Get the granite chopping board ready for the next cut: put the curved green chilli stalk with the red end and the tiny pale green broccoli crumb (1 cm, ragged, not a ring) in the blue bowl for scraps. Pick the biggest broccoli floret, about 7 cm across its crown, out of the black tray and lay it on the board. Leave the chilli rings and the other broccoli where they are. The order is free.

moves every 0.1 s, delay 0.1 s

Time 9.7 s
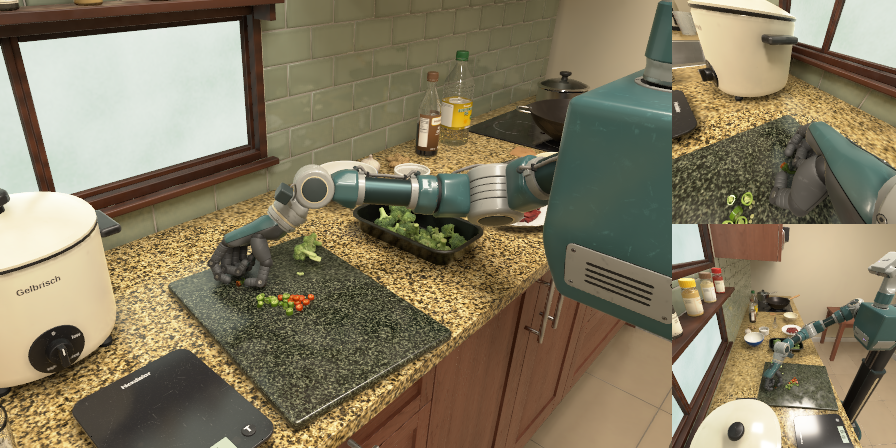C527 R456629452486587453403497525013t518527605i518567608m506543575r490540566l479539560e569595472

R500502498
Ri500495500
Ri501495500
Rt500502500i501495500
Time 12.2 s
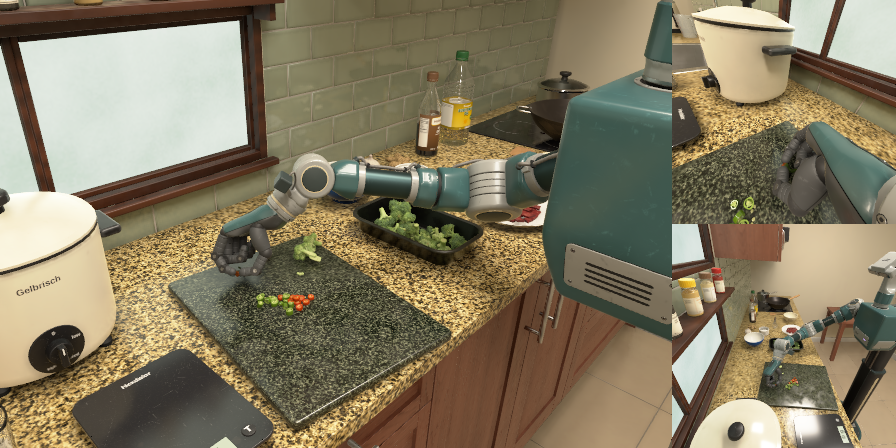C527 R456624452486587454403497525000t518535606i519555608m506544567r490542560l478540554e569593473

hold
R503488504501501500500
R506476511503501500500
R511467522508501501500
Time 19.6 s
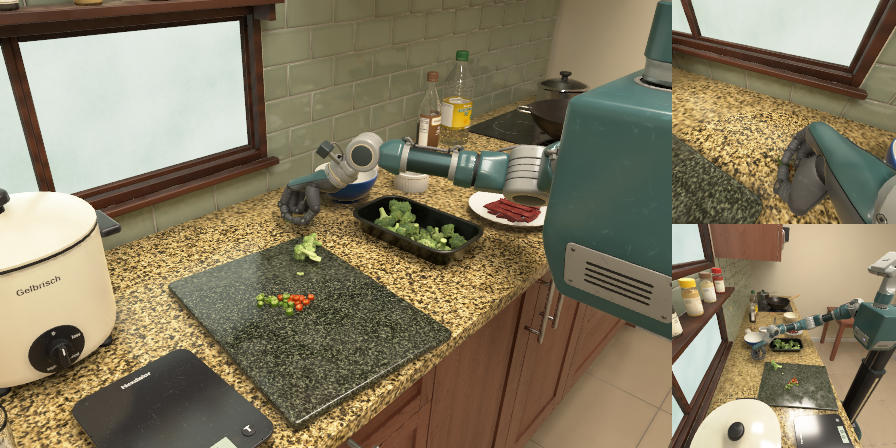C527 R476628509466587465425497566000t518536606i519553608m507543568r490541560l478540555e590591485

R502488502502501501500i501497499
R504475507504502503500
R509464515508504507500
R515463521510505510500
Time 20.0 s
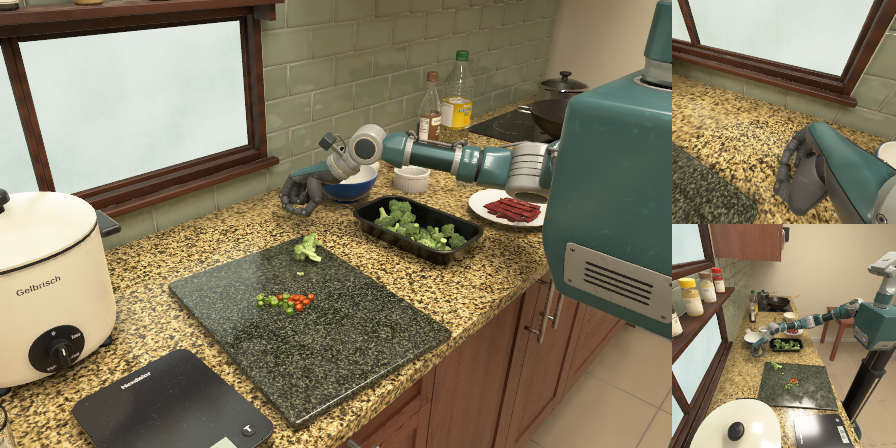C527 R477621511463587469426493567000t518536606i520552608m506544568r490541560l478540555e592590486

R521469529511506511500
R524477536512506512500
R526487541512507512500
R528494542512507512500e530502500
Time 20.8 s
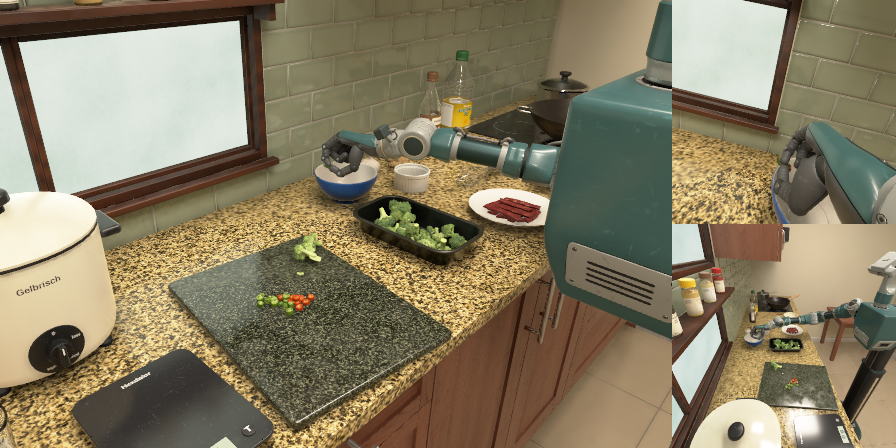C527 R496609543435576503446451569000t518536606i520552608m506544568r490541560l478540555e614589488

R506520528501501501500
R500522519
R496521510e486489506
R495516505t500501500e486494503
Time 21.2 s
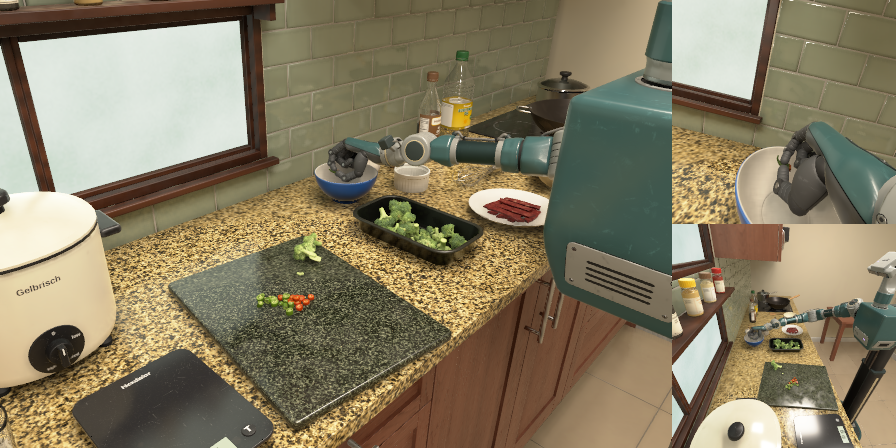C527 R498617554434575504447450569000t518536606i520552608m506544568r490541560l478540555e612584492

R497509501i500499500
Rt500499500i500501500
R501499497i500502500
Rt500498500i500502500
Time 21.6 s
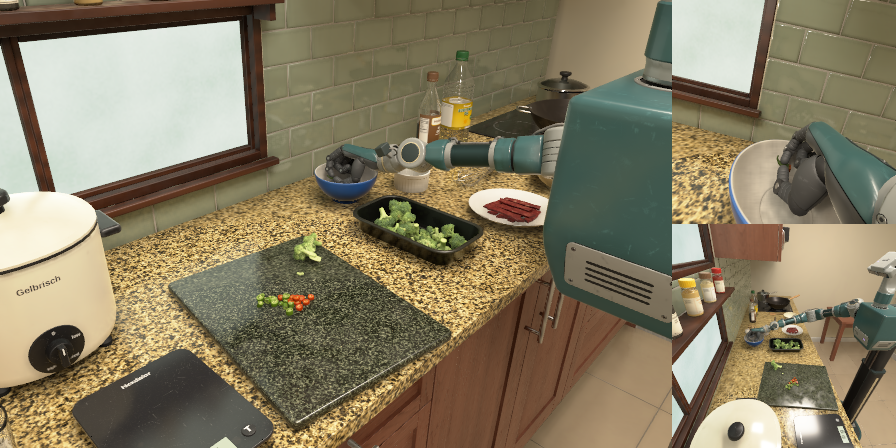C527 R496621556434575504448450569000t518536606i520553608m506544568r490541560l478540555e608582493

Rt500496500i500504500m500500501r500500501
Rt500496501i499507500m500500503r500500502l500499502
Rt500498501m500500505l501498503
Ri499504500r500500502
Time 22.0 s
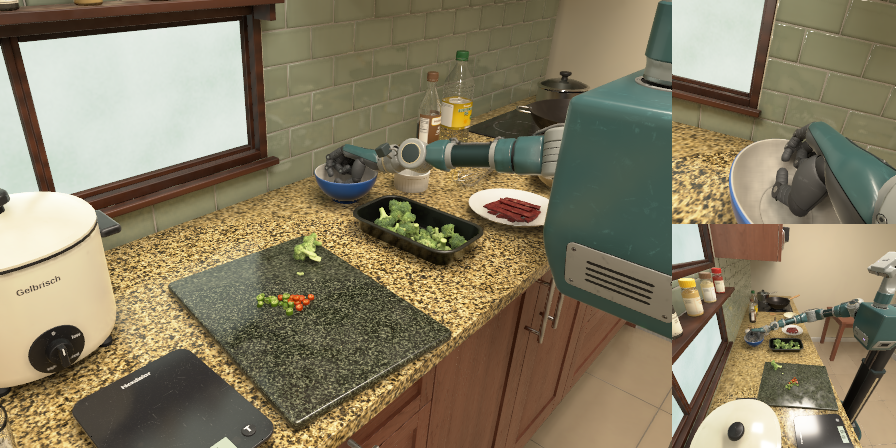C527 R497621556434575504448450569004t518532606i519559608m506543570r490541562l478540556e608582492

Rt500501500m500500503r500500502l501500502
Rr500500502l500500502
Rr500500502
Rl500500501
Rr500499501
Rr500499501
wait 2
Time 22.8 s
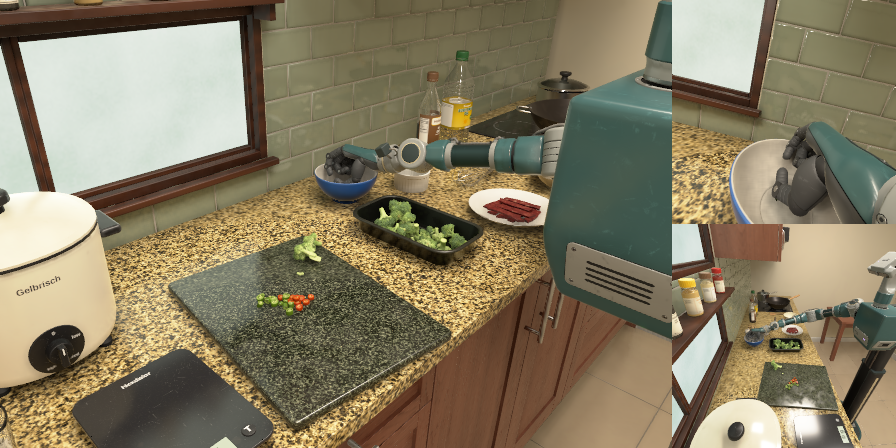C527 R497621556434575504448450569005t518533607i518561608m506543574r490540566l478539559e608582492

R500497496
R500497495
hold
R500498496
hold
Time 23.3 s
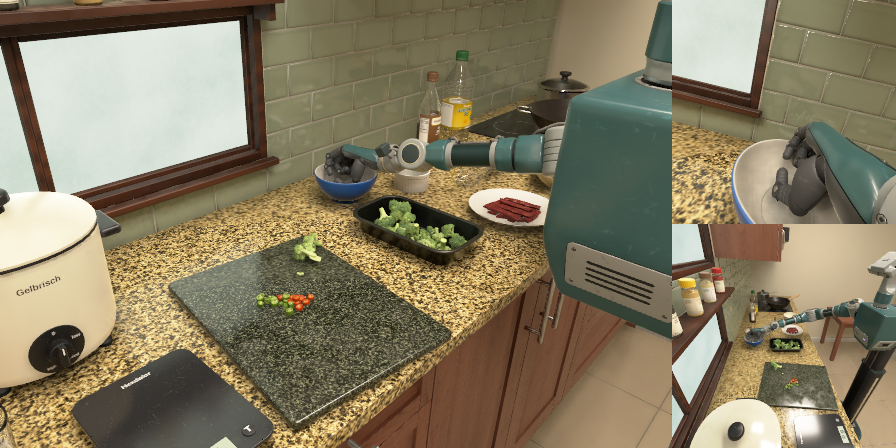C527 R496621556434575504448450569005t518533607i518561608m506543574r490540566l478539559e609582493

hold
R503488493
R506479489t500499500
R506472478500500500500t500498500i499502500e518515492
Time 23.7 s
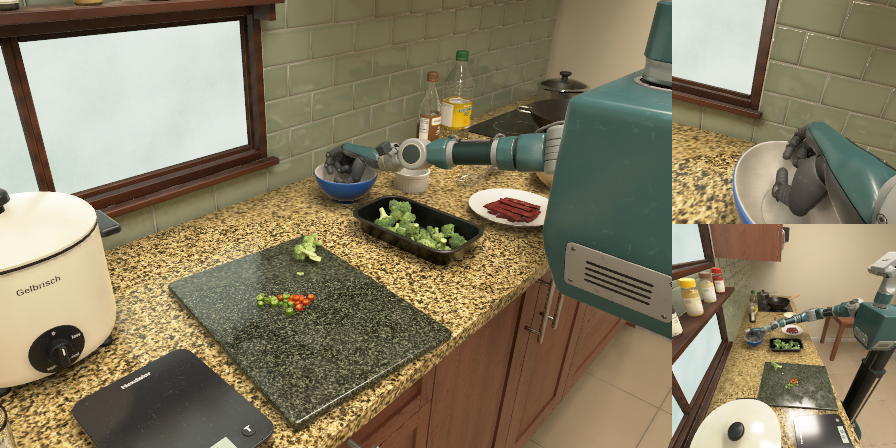C527 R497619555434575504447450569005t518533607i518561608m506543574r490540566l478539559e610581493

R505472466e518527484
R502475456e515528482
R497485450501499499500
R493495450504495497500
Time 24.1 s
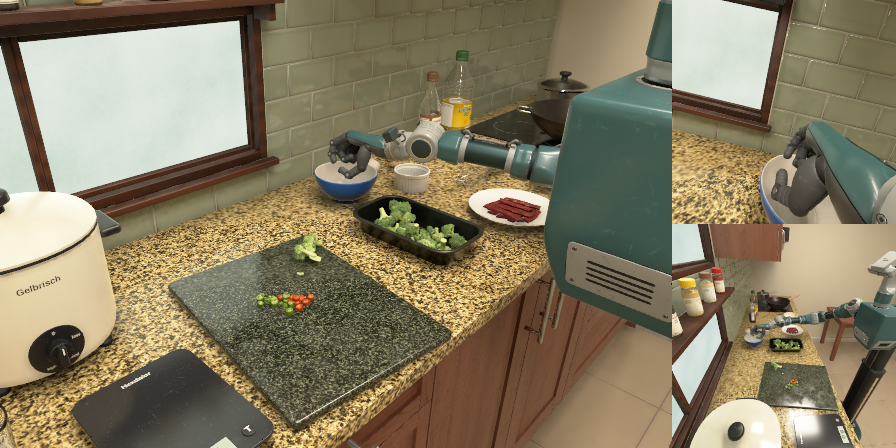C527 R499608541434575504448450569008t518531607i518563608m507543574r490540566l478539559e617590488

R491499457507490495500
R493500464509487493500
R493500466509485492500
R493500465509485491500
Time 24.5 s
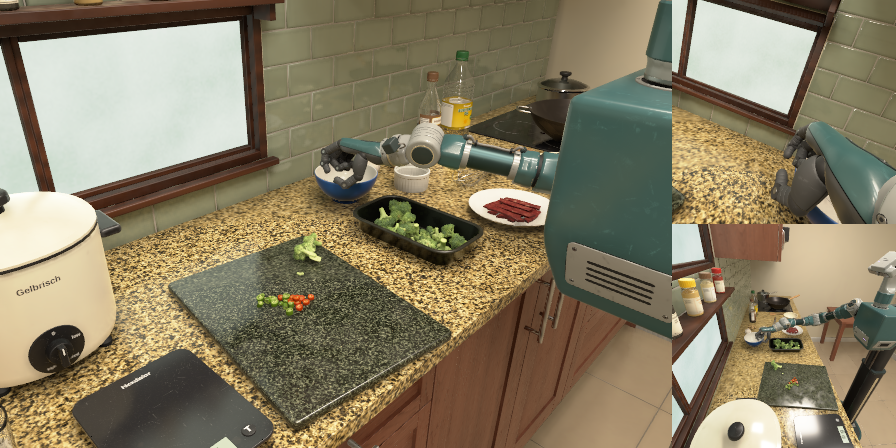C527 R496609525440580504435449556008t518531607i518563608m507543574r490540566l478539559e619593485

R493499466510485492500
R493500465510485492500
R494500465509485492500
R494500465509485491500
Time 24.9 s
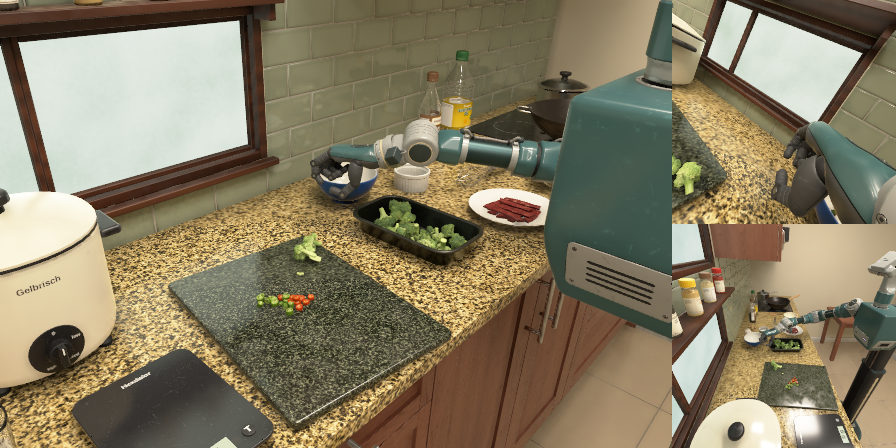C527 R493609511449586503420451534008t518531607i518563608m507543574r490540566l478539559e619587489

R493500466510485492500
R492500466510486492500
R493500465510486492500
R493499465509485492500
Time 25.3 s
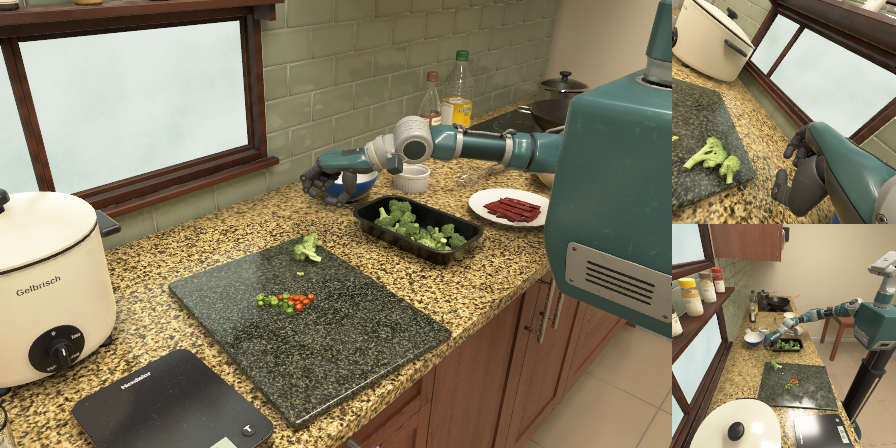C527 R490610498459591507410458511008t518531607i518563608m507543574r490540566l478539559e615583492

R493500465509485491500
R493500466509485491500
R493501465510486492500
R494501465510486492500
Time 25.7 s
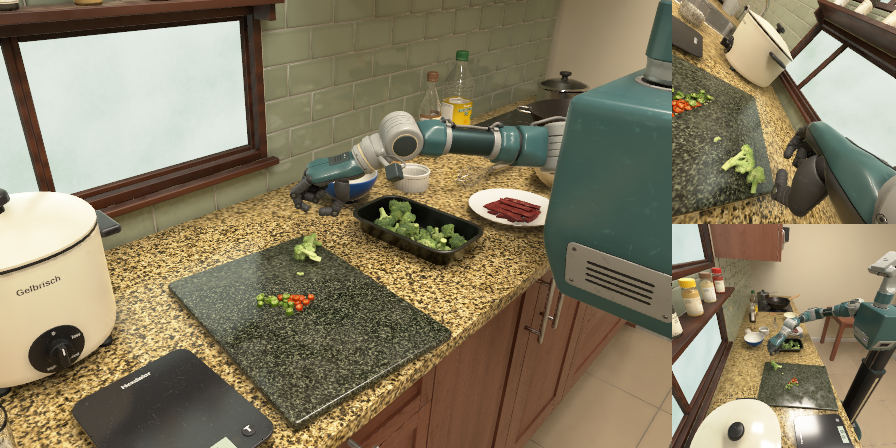C527 R488610485469594511405470486008t518531607i518563608m507543574r490540566l478539559e607580494

R494501464510485492500
R493503466509485491500
R493507467509486491500
R494512468509487492500
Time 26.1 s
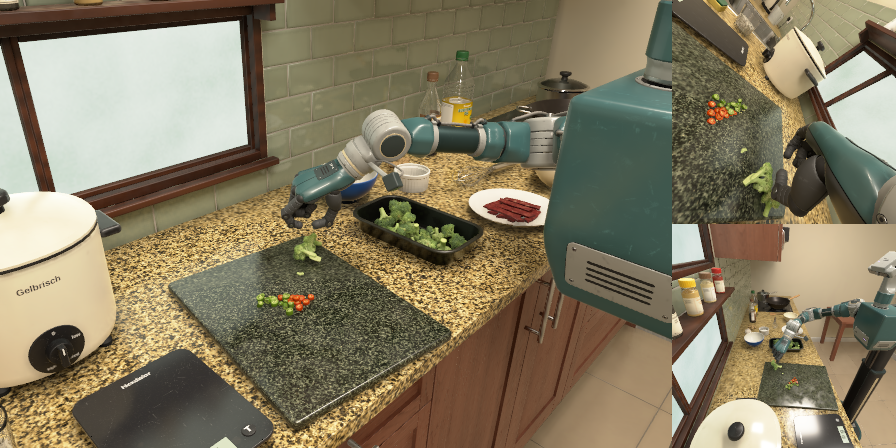C527 R485611472477596519408485464008t518531607i518563608m507543574r490540566l478539559e598578494

R495517470509487493500e477497496
R496521475506490495500
R497521482503495497500
R499518489
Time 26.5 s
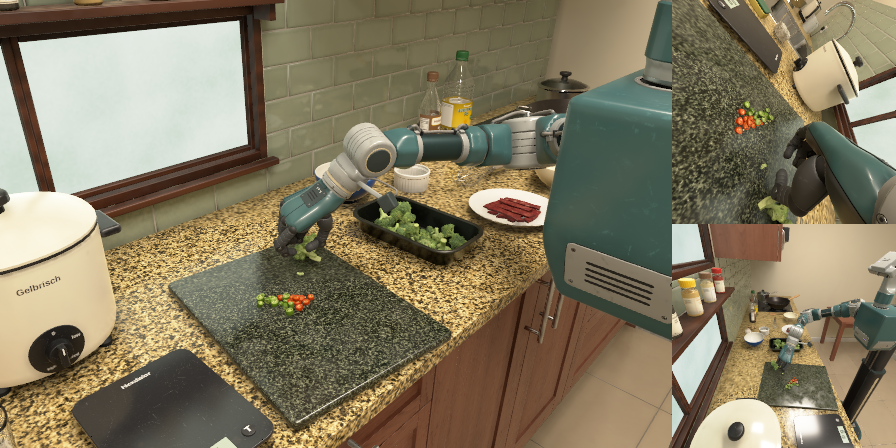C527 R483619461482595525414497449008t518531607i518563608m507543574r490540566l478539559e588577492

R500509495
hold
hold
R500499498
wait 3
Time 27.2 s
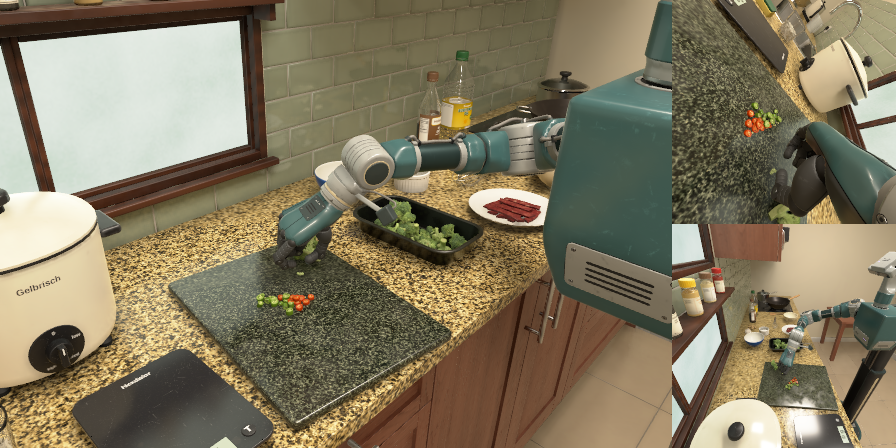C527 R483622460483595525414498449008t518531607i518563608m507543574r490540566l478539559e587579491

R500500499
R500501500
R500501501
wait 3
R499506501
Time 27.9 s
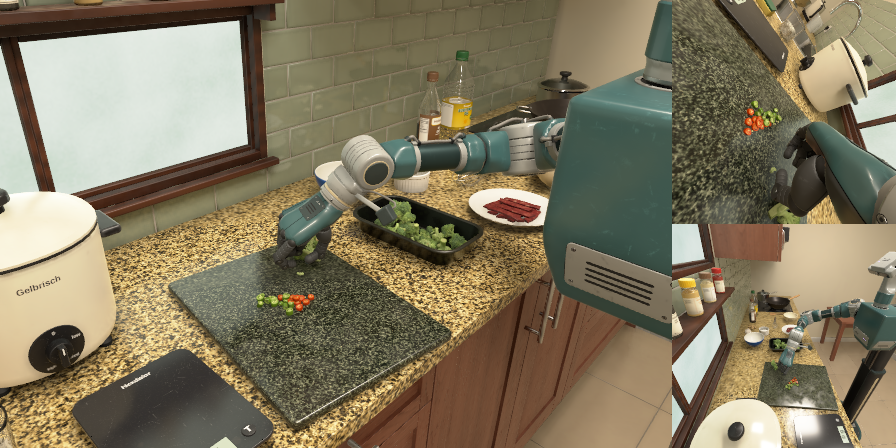C527 R483623460483595525414498449008t518531607i518563608m507543574r490540566l478539559e587579491

R497513504
R498516504
R499513502
R500507499
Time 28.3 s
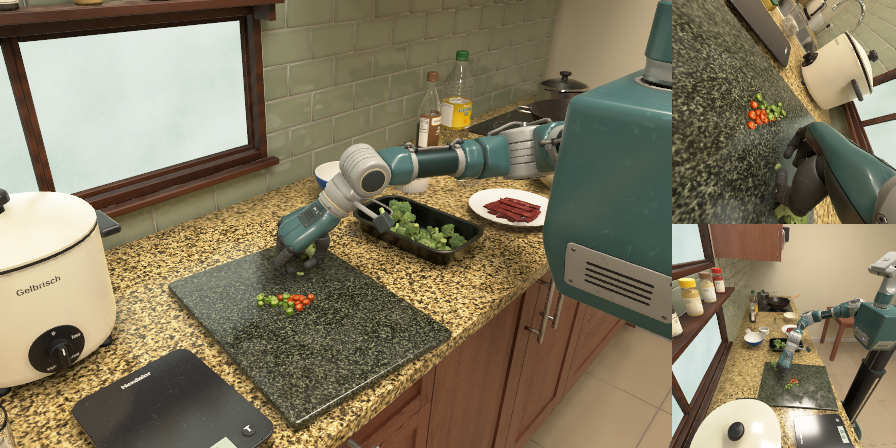C527 R482627462483595525414498449008t518531607i518563608m507543574r490540566l478539559e587581490

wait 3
R500500499
R500501499
R500502498
R500502498
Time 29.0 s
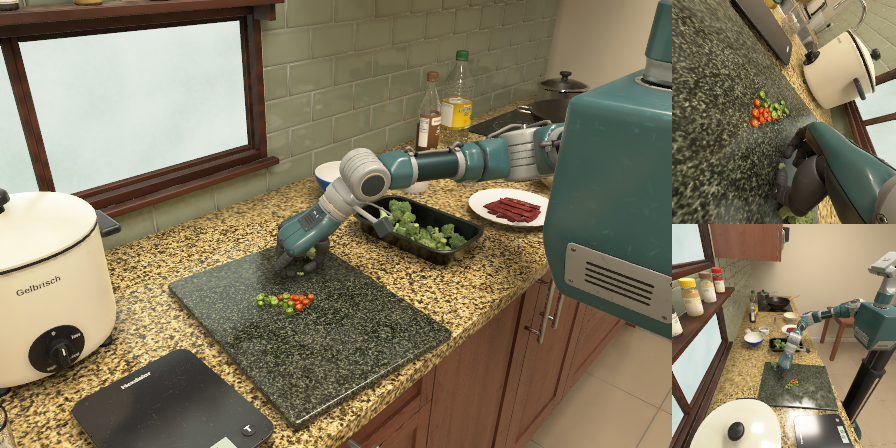C527 R482629462483595525414498449008t518531607i518563608m507543574r490540566l478539559e587582490

R500503498
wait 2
Rt500505500i501495500
hold
R501502499
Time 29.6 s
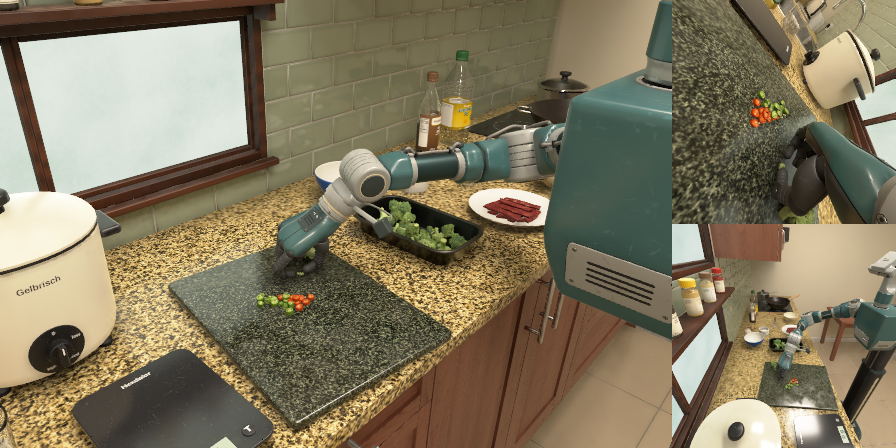C527 R482629462482595525414497449004t517533606i518561607m507543574r490540566l478539559e587582489

Ri500496500
Ri500496501
R501502499t500501500i500496501
Rt500502501i500496501
